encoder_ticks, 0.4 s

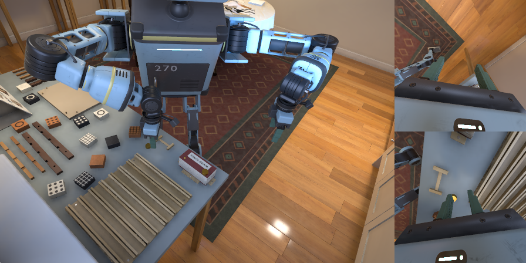R joints 130 28 -120 124 -91 63 13, 373 -107 72, 0 0 -100, 98 -18 0, 35. L joints 130 71 -105 120 93 -87 -56, 419 349 156, 1 0 -100, 97 -25 1, 73. Torso joints 424. Base. Camera 993 -70 767, -69 14 -71, 12 99 8
3526,2362,682,3460,1008,2770,2201,35,3522,2860,856,3416,3111,1063,1408,73,424,0,0,2048

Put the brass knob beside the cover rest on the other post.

3515,2428,612,3548,909,2744,1913,35,3520,2860,854,3415,3110,1064,1407,73,425,0,0,2048
